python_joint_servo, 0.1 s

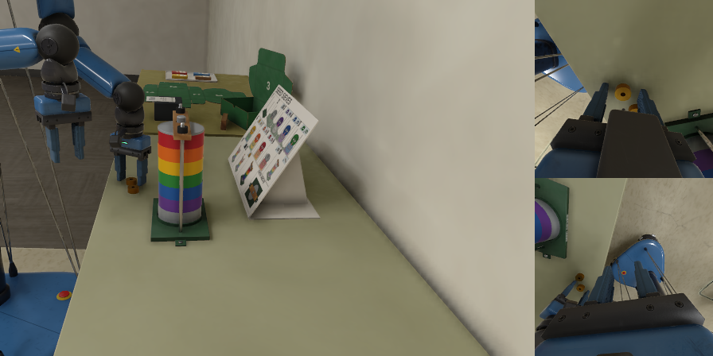R joints -19 -5 105 0 -100 -132, 389 -113 162, 0 0 -100, -50 -87 0, 38. L joints -17 -3 77 0 -74 108, 377 125 18, 0 0 -100, 100 2 0, 54. Torso joints 825. Base. Camera 1046 -815 513, -27 88 -38, 94 33 9
right.servo_j([-0.323, -0.084, 1.837, -0.002, -1.754, -2.297])
right.gripper.move(0.038)
left.servo_j([-0.296, -0.059, 1.350, 0.001, -1.290, 1.887])
left.gripper.move(0.054)
torso.move(0.825)
base.move(0.000, 0.000, 0.000)

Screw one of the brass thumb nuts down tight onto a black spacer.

left.servo_j([-0.295, -0.058, 1.338, 0.005, -1.280, 1.885])
left.gripper.move(0.014)
